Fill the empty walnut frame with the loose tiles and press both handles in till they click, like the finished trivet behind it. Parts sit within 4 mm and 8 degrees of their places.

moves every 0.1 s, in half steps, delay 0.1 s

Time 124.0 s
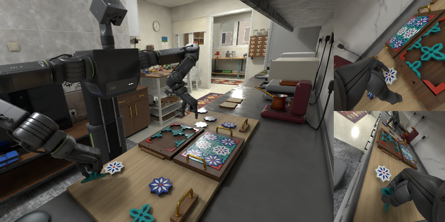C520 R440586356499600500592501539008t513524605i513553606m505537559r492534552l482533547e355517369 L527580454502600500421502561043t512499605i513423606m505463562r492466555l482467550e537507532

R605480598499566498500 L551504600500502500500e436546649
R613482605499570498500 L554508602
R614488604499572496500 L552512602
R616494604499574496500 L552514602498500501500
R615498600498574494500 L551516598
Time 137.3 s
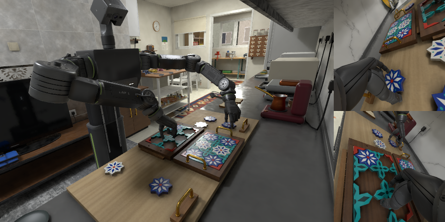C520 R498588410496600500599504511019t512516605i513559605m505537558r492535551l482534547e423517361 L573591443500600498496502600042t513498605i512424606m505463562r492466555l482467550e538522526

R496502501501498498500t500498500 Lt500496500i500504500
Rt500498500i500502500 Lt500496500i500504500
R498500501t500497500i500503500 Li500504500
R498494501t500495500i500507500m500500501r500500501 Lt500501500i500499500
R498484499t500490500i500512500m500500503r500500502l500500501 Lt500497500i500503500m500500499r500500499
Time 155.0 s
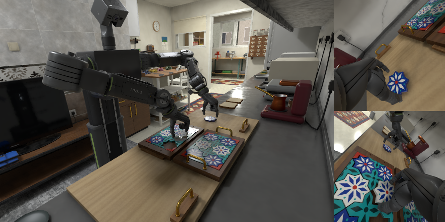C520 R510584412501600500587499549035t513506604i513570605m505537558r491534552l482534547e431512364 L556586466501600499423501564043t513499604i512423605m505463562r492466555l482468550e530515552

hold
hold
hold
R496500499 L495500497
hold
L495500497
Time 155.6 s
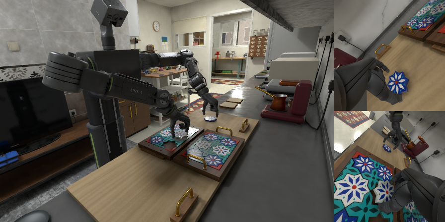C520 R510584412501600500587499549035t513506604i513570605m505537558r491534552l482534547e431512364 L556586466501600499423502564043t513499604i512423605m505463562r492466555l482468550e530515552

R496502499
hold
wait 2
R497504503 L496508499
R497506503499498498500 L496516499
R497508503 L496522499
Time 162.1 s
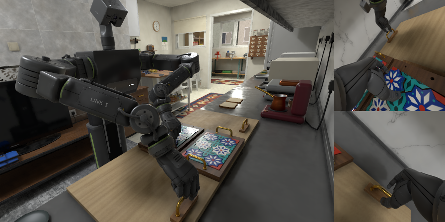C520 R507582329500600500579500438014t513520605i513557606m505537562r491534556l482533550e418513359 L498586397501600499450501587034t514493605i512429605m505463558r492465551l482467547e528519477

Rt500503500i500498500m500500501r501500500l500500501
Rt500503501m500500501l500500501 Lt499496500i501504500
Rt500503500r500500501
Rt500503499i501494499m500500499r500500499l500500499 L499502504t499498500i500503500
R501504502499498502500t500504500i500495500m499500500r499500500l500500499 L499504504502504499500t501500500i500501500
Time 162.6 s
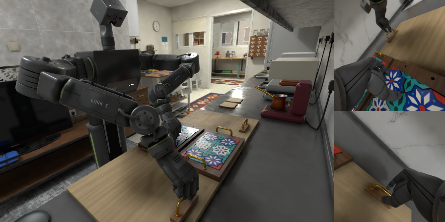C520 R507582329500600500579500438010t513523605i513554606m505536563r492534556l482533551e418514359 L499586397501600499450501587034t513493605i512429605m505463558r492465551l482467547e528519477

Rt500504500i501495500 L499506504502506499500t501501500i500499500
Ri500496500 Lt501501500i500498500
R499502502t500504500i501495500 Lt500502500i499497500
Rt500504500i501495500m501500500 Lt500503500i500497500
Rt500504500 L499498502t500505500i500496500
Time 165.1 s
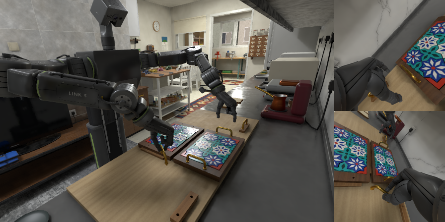C520 R492572367500600499596501528000t513528605i514545606m505537558r491535552l482534547e399511356 L565574426500600500428500569043t513499604i513423605m505463562r492466555l482467550e539510515

R459514610502422501500e510514499 L601508546499486498500
R464518597502432499500 L587510539499488498500
R472518576502448499500 L566510530499490498500
R480518551502464501500 L543510522
R489512528 L522508513e500500494
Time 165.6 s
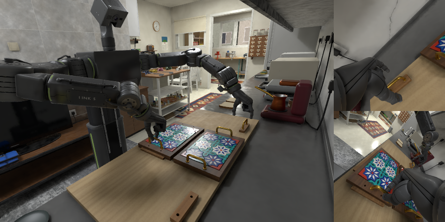C520 R485575389500600499568501574000t513528605i514545606m505537558r491535551l482534547e400514356 L586576435500600500422500562043t513499604i513423605m505463562r492466555l482467550e539513517

Le501494489
R497502503500498500500
hold
hold
R499504504492504500500 L498508499500498500500t500496500i500504500
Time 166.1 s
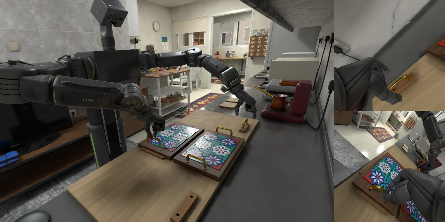C520 R483576393499600499561501579000t513528605i514545606m505537558r491535551l482534547e401515356 L589577436500600500421500562043t513499604i513423605m505463562r492466555l482467550e539513516

R500506506486508502500 L497516497t500490500i500510500
R500508506486508502500 L497524497t500489500i500512500
R499510504 L498524499t500490500i500511500
L498522499t500491500i500512500
R496508501 L496516499t500491500i500508500
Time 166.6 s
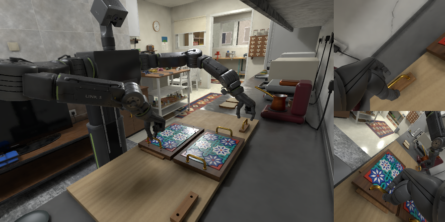C520 R483577393498600493564507577000t513528605i514545606m505537558r491535551l482534547e403514356 L589580435500600500421500561026t513488605i513435605m505463562r492466555l482467550e539515515

Rt501505499i500497499 L496512501t500491500i500506500
Lt500499499i500504499
Lt500498499i500507499m500500498r500500498l500499499
Lt500497500i500501500m500500501r499500500l500500501
Lt500496500i500502500m500500499r500500499l501500500
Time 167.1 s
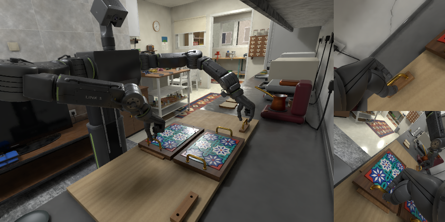C520 R483578393498600492564507576000t513529605i514546606m505537558r491535551l482534547e402514356 L589582435500600500421500561012t513480604i513446605m505463562r492466555l482467549e539516514

Lt500500501i500498500m500500501r500500501l500500501
Lt500499500i500501500
L496500501i500499500
R498502501 L496498499
hold
L496500499
hold
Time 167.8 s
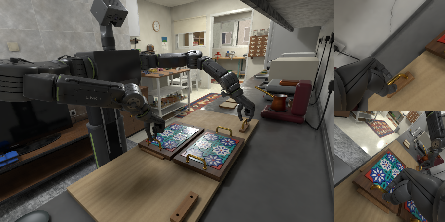C520 R483578393498600492564507576000t513529605i514546606m505537558r491535551l482534547e402514356 L589582435500600500421500561009t513476604i513446605m505464562r492466555l482467550e539516514

hold
hold
L499504504t500496500i500504500
L502506506501502502500
Lt500496500i500504500
Lt500496500i501504500
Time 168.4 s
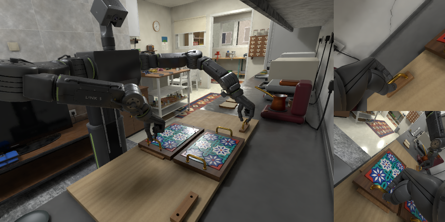C520 R483578393498600492564507576000t513529605i514546606m505537558r491535551l482534547e402514356 L589583435500600500421500561004t513473604i513449605m505463562r492466555l482467550e539516514

Lt500496500i501504500
Lt500496500i501504500
Lt500498500i500501500
Lt500497499i500504499m500500499r500500499l501500499
Li500504498m500500498r500500498l501500498
L498500501t500496498i500506498m500500497r500500497
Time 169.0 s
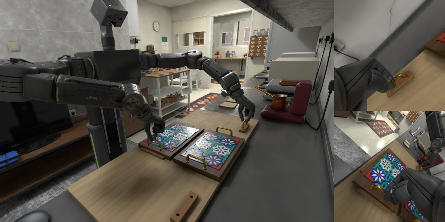C520 R483578393498600492564507576000t513529605i514546606m505537558r491535551l482534547e402514356 L589583435499600500421499562000t513470605i514452606m505463562r492466555l482467550e539516514

L498494501t500495499i501505499l500500498
L494484502m500500498
L482466503499510498500m500500498r500499498l500499498
L466454505499522498500
L440458508498538501500
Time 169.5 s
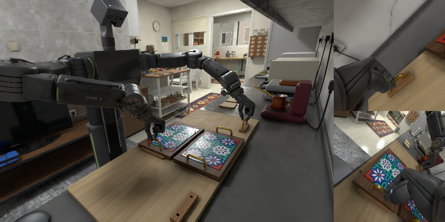C520 R483578393498600492564507576000t513529605i514546606m505537558r491535551l482534547e402514356 L589580435500600500422499563000t513470605i514453606m506463558r492466552l482467547e539515515

L418470509498554501500
L396482513501568502500e494490557
L383486512500576500500e492490556
L377488512501580502500e492492548
L373492513501584502500
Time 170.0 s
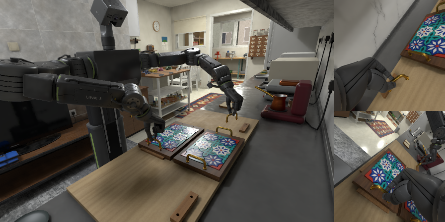C520 R483578393498600492564507576000t513529605i514546606m505537558r491535551l482534547e403514356 L571573437500600500453500588000t512470605i514453606m506463558r492465551l482466546e538512527

L373496513501584502500
L373500513499584502500
L373504513499584502500
L376508514499584502500
L381512513501578502500e502514491
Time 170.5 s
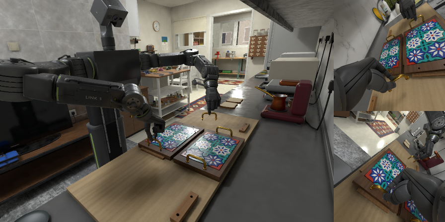C520 R483578393498600492564507576000t513529605i514546606m505537558r491535551l482534547e403514356 L545572440500600500513500599000t512470605i514453606m506463558r492465551l482466546e537514534

L393516512501570502500e504510484
L413518508501556502500e505508480
L436518507501542502500e504510482
L462514504501524502500e503504489
hold
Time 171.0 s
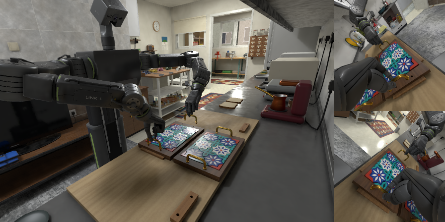C520 R483578393498600492564507576000t513529605i514546606m505537558r491535551l482534547e403514356 L524575442500600500558500582000t512470605i514453606m506463558r492465551l482466546e537517532

hold
Lt502495498
hold
hold
L498504501499492498500
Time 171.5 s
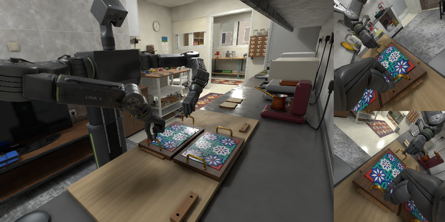C520 R483578393498600492564507576000t513529605i514546606m505537558r491535551l482534547e403514356 L522576442499600500561500579000t513470604i514453606m506463558r492465551l482466546e537517531

L498506501498484499500
L498508501
L498510501498492499500
L499510502
L498508501
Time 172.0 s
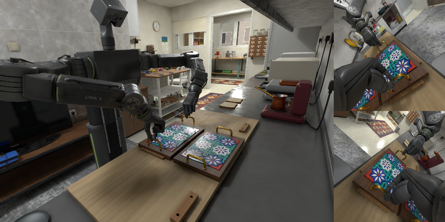C520 R483578393498600492564507576000t513529605i514546606m505537558r491535551l482534547e403514356 L522577442500600499556501583000t514470604i514453606m506463558r492465551l482466546e537517532

Lt500496499
hold
hold
R499500502500498500500 L499502502498506501500
R499500502500496500500 L499502502497512503500
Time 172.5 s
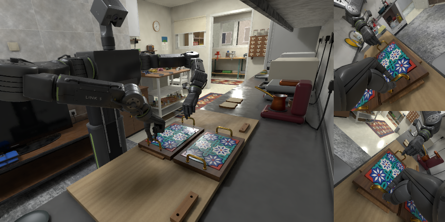C520 R483578393498600492564507576000t513529605i514546606m505537558r491535551l482534547e403514356 L522578442501600499555501583000t513470604i514453606m506463558r492465551l482466546e537518532

R499502502 L498502501497514503500
R498504501 L496502501
R498506501 L496500501500506500500
R498508501
R499510502
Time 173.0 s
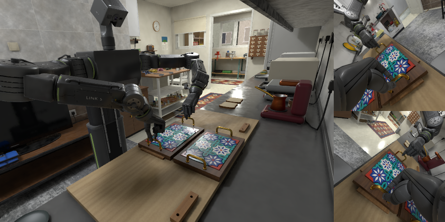C520 R483579393498600493563507578000t513529605i514546606m505537558r491535551l482534547e403514356 L521578442499600497561503579000t513470604i514453606m506463558r492465551l482466546e537519532

R499510502
hold
hold
hold
L500502500
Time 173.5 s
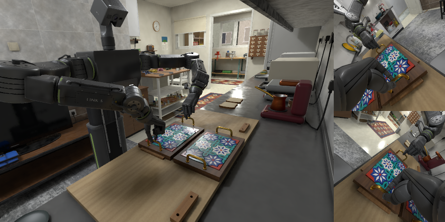C520 R483580393498600493563507578000t513529605i514546606m505537558r491535551l482534547e403515356 L521578442499600498562502579000t513470604i514453606m506463558r492465551l482466546e537519532

L500504500500498500500
hold
L498506501
L498506501
L498508501
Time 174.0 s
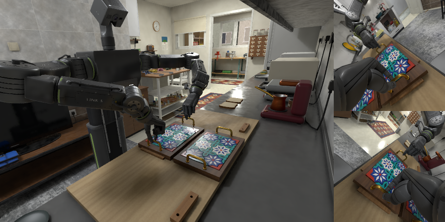C520 R483580393498600493563507578000t513529605i514546606m505537558r491535551l482534547e403515356 L522578442499600498561503579000t513470604i514453606m506463558r492465551l482466546e537519532

L498510501
L499510502
L499508502
hold
hold
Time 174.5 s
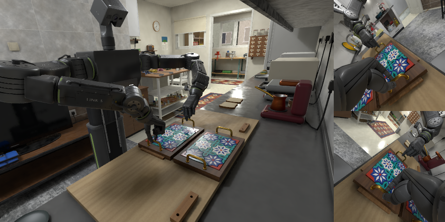C520 R483580393498600493563507578000t513529605i514546606m505537558r491535551l482534547e403515356 L522580442499600498561502579000t513470604i514453606m506463558r492465551l482466546e537520532

hold
R498502501t500503499i500497499 L498502501t500497499i500504498
R498504501t500501500i500499500 Lt500499500i500501500
Rt500499500i500501500 Lt500501500i500499500
R498502501502500499500t500499500i500501500 Lt500501500i500498500
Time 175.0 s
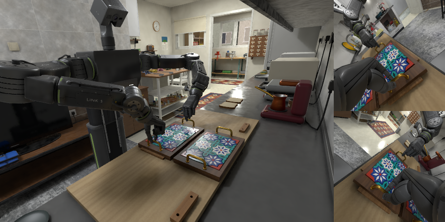C520 R483580393498600493563507578001t513528605i513547606m505537558r491535551l482534547e403515356 L522580442499600498561502579000t513471605i513452606m506463558r492465551l482466546e537520531

R498492499510498497500t500498500i500502500 L497492503502500499500t500502500i500498500
R499484496515496496500t500497500i499503500 L497484503504500499500t500503500i500497500
R499484498514496496500 L497484503i499496500m500500501r500500501l500500501
R498492501t501500500i499504500m500500501r500500501l500500501 Lt500501500m500500502r500500502l500501502
Rt500501500m500500502r500500502 L498498501502500499500m500501503r500501503
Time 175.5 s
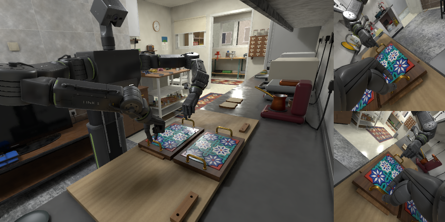C520 R483578393500600500561500579005t513525605i513549606m505537558r491535552l482534547e401516356 L521578442499600499561501579005t513474605i513449606m506463558r492465552l482466547e537519531

Rm500499503 Ll500501502
Rm500500502r500500502l500500501 Lm500500502r500500502
R498502501t500504500i501495500m500500502r500499502l500499502 Lt500497500i501504500m500499502r500500502l500500502
Rt500506500i501493500 L498502501499502498500t500495500i501506500
R498504501t500506500i501493500 Lt500495500i501506500
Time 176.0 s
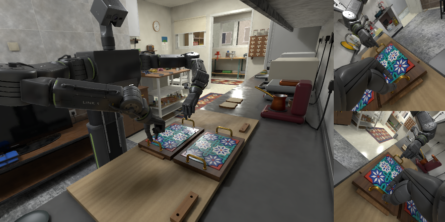C520 R483578393500600500561500579002t513528605i513550606m505536561r492534555l482533549e401517356 L522578442500600500561500579003t513472605i513449606m506464562r492466555l482467550e537519531

R499504502t500506500i501494499m500500501 L499504502t500495500i501506500
R499504502t500505500 Lt500495500i501506499
R499504502t500503499i501495499 L499506502t499495500
R499506502t500508497i501490497m500500499r500501499l501500499 L498506501t500497499i500504499
R498510501m500500497r500500497l501500498 L498510501t501492497i501509497m500500499r500500499l501500499
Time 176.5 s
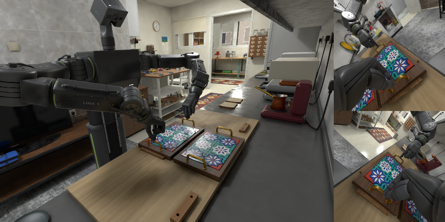C520 R483579393500600500561500579000t513534605i514543606m505536562r492533555l482533550e401517356 L522578442500600500562500579000t512466605i514456606m506463562r492466556l482467550e537519531

R498514501i501492497 L498512501m500500497r500500497l501500498
R498518501t502514495i503487494m500500497r500500498l500500498 L498516501t501492497i502509497
R498522501t501510497i502490496m500500497r500500498l500500498 L498522501m500500497l500500498
R498526501t501508497i501491497r500501498 L500526500i501508497r500499498l500500498
R499530498501500502500l500501499 L501530502m500500498
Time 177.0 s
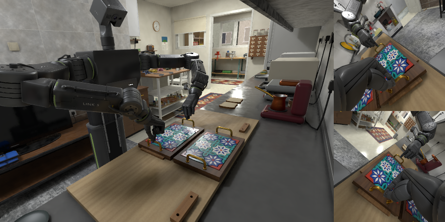C520 R483579393501600500561500579000t512534605i514542605m505536558r492534551l482533547e402517356 L521579442501600499561500579000t512467605i515458605m506463559r492466553l482467548e538519530

R499532498 L501530502l500499499
hold
hold
R499516498t501507499i501494498 L502516501t501493498i501506498
R499506498t501503499i501498499 L502506501t500498499i500502499
R499506498t501500500i500501500 L502506501t500501500i500499500
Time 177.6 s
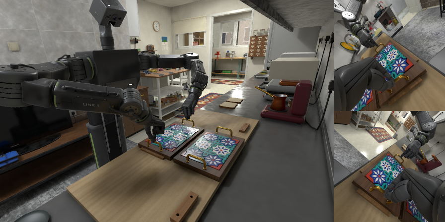C520 R483580393501600500562500579000t511533604i514542605m505536557r492534551l482534546e402518356 L521580442501600499561500579000t511466604i514458605m506463557r492465551l482466546e538520530

R498508499t500499499 Lt500502500
R498510501t500498500i499502501 L501510502t500502500i500497501e501492502
R496512501t500498500i499503501e502492499 Lt500502500i499496501
Rt501495500i499509500m500500501r500500501l500500501 L499512502t501505500i499491500m500500501r500500501
Rt501492500i499512499m500500503r500500502l500499502 Lt501508500i498488499m500500503r500500502l500501502
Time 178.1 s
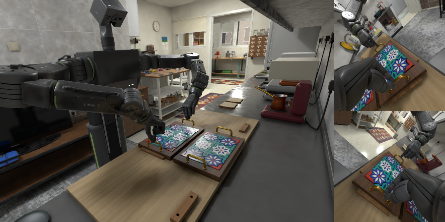C520 R483580393500600500562500579000t511531604i514543605m505536557r492534551l482534546e402518356 L521580442500600500562500579000t511470604i514457605m506463557r492465551l482466546e538519530

Rt501493500i499510497m500500504r500499504 Lt501505500i499489497m500500504r500501503
R498502501t500498500i499506499m500500502r500499503l501499502 L499502502t501501500i499493499m500500502l500501502
Rt501502500i500500501m500500502r500500502 Lt501498500i500499501m500500502
Rr500500501l500500501 Li500502502r500500501l500500501
Ri500497501r500500501l500500501 Li500503501
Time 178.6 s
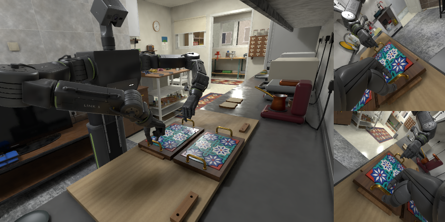C520 R483581393500600500561500579008t512524604i513555605m505536561r492534554l482532549e402517356 L522581442500600500562500579008t512475604i513445604m506463561r492466554l482467549e538519531

Rt500501500i499500500l500500501 Lt500499500i500501500l500500501
Rt500504500i500495500 Lt500495500i501505500
R501504502t500504500m500500501 L498504501i501505500
Rt500504500i501495500 L498504501501500502500t500495500i501505500
Rt500504500i501494500 Lt500499500i500506500
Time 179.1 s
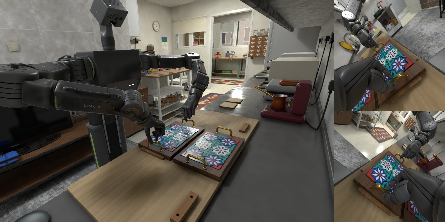C520 R483581393500600500561500579002t513529604i513550606m505536562r492534555l482532550e402517356 L522581442500600500562500579001t513471605i513450606m506463562r492466555l482467550e538519530

Rt500499500 Lt500501500i500505500
Rt500501500 Lt500497499i500503499
Rt500506498i500495498m500500499r500500499 Lt501493498i501505498m500500499r500500499l501500499
R498500501m500500498r500500498l500501498 L501500502i501504498m500500497r500500498l501500498
R498498501t500507498i501494498m500500497 L499498502t500493498i501505498
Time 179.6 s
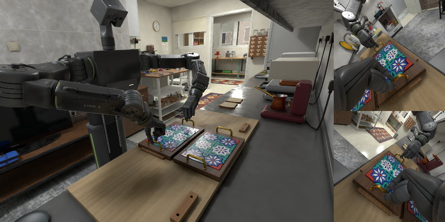C520 R484581393500600500561500579000t513529605i513547606m505536562r492534555l482532550e402517356 L522581442499600500562500579000t513470605i513453606m506463562r492466555l482467550e538520530

R499496502r500500498 L498496501t500494499i501506498m500500497r500500498l500500498
R499496502m500500498l500500499 L498496501
Rm500500498r500501498
hold
Lt500494498r499499499l500499499
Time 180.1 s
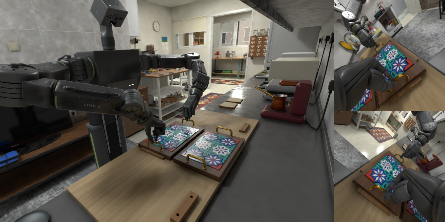C520 R483580393500600500561500579000t513530605i514546606m505536559r492534552l482533547e402517356 L522580442499600500562500579000t513470605i514453606m506463558r492466552l482467547e538519530

hold
Rt501505499l501500499 Li500505499
R498504501498500501500t500502499i500498499 Lt500498499i500502499
Rt500499500i500501500l500500501 L499504502499498498500t500501500i501500500r501501501l500501501
R498506501t500499500i500501500l499500501 L499506502t500501500i500499499
R498504501t500498500i500501500 Lt500502500i500498500
R499498502499500498500t500497500i500502500 L498498501t500503500i499498500
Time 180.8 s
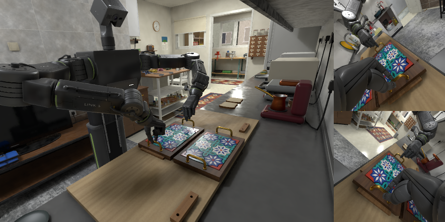C520 R483581393500600500561501579000t513529605i513548606m505536558r492534551l482533547e402517356 L522580442500600500561500579000t512470605i514452606m506463558r492466552l482467547e538519531

R498488501t500496500i500504500 L498490501t500504500i499496500
R490472494499506498500t500491500i499511499m500500502r500500502l501500501 L503472510500496500500t500508500i499491500m500500502r500500501l500500501
R481458482500514500500t500487500i499514499r500499502 L511456524500488500500t500512500i499487500m500501503r499500502l500500502
R459438461500528500500t500484500i499517500r500499503l501500501 L528438551500472500500t500516500i500484500
R438424438500544500500t500482500i500517500m500500502r500500502l500500501 L545424577500454500500t500517500i500483500m499500502r500500502
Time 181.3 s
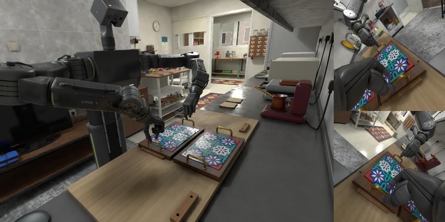C520 R482577391500600499564500577014t512520605i513557605m505536559r492534553l482533548e399515356 L523577443500600500559500581012t512478605i513443606m506463560r492466553l482467548e537518533

R421414422500558500500t500484500i500515500m500500502r500500502l500500501 L557416597500442500500t500516500i500484500l501500501
R415414415500562500500t500491500m500500502l500500501 L561414604500438500500r500500501
R427430426500554500500 L553432589500446500500m500500501
R446456444501540502500 L542456565500460500500
R468480467501524502500 L526480537500476500500
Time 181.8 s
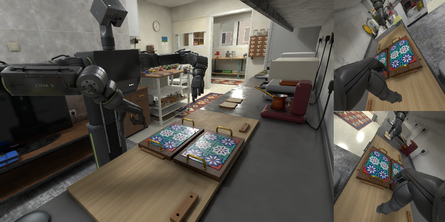C520 R467559376501600499588499547043t512501605i512577605m505536562r492534555l482533550e374512360 L534559462500600499524501597043t512499605i512422606m505464562r492466555l482467550e527513557

R487494483
L503500505
hold
hold
hold
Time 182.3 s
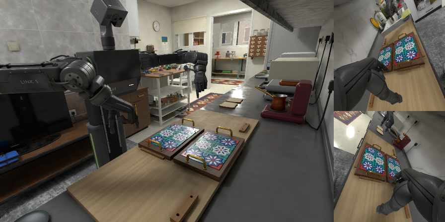C520 R464556371500600500593500538043t512501605i512578605m505536562r492534555l482533550e369513362 L537556466500600499513501599044t512499605i512422606m505464562r492466555l482467550e524514561

hold
hold
hold
hold
hold
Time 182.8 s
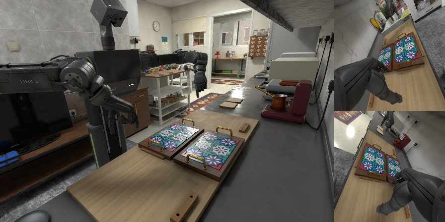C520 R464556371500600500593500538043t512501605i512578605m505536562r492534555l482533550e369513362 L537556467500600499513501599044t512499605i512422606m505464562r492466555l482467550e524514561

hold
hold
hold
hold
hold
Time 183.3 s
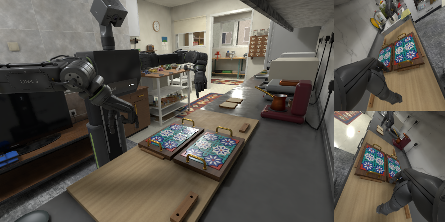C520 R464556371500600500593500538043t512501605i512578605m505536562r492534555l482533550e369513362 L537556467500600499513501599044t512499605i512422606m505464562r492466555l482467550e524514561

done
